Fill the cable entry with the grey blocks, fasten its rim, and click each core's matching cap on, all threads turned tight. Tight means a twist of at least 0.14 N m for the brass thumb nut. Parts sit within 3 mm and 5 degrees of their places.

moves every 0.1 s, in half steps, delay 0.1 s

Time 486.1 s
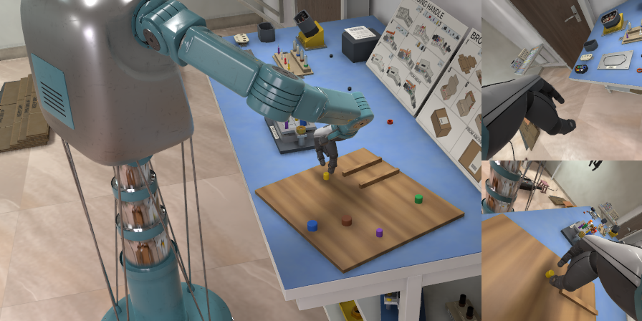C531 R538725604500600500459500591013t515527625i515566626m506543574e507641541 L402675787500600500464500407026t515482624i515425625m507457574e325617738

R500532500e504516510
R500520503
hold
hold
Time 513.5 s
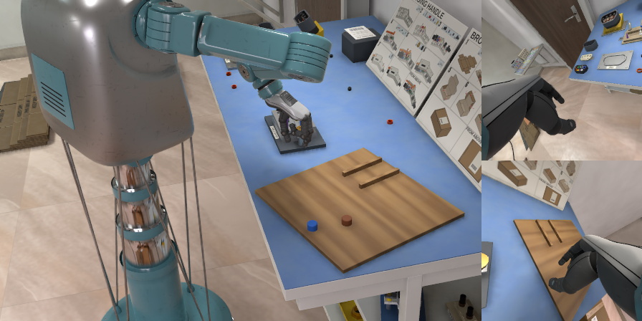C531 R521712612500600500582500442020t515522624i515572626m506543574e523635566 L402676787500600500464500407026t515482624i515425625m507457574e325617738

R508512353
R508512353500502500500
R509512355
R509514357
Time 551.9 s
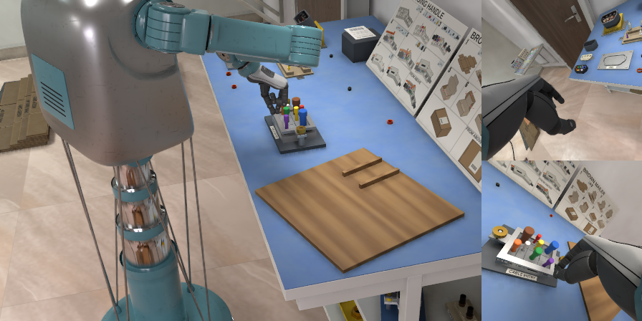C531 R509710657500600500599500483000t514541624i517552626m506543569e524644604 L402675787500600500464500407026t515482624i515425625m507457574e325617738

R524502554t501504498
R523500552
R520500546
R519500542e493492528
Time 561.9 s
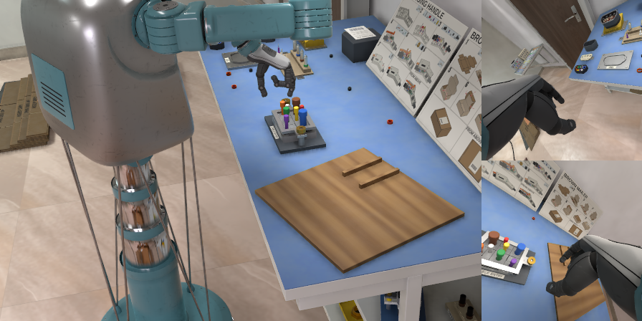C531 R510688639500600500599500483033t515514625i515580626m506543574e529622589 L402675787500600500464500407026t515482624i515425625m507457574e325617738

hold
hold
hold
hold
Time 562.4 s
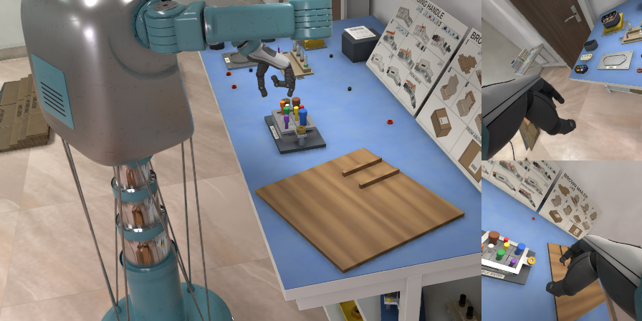C531 R510688639500600500599500483033t515514625i515580626m506543574e529622589 L402675787500600500464500407026t515482624i515425625m507457574e325617738

done
